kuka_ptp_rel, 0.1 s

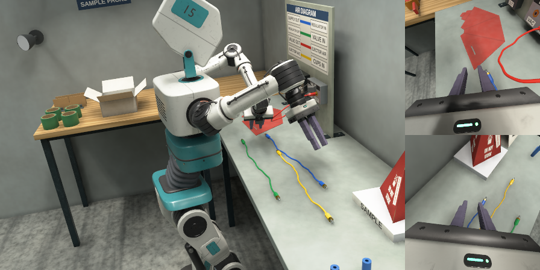R joints 126 35 -127 115 -91 93 -39, 452 -298 133, 20 -53 -83, -95 -32 -2, 32. L joints 109 2 -120 106 95 -102 -13, 395 153 65, 19 68 -71, 95 -31 -4, 32. Torso joints 366. Base. Camera -302 -1452 795, 24 89 -39, 94 -31 -12

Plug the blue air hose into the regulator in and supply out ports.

R: PTP_REL {A1 -0.69, A2 1.32, A3 -1.11, A4 -0.41, A5 0.39, A6 0.14, A7 2.22}
L: PTP_REL {A1 0.20, A2 -2.53, A3 -1.67, A4 -3.33, A5 3.33, A6 0.78, A7 1.68}
SET_torso({t1 -1.6})
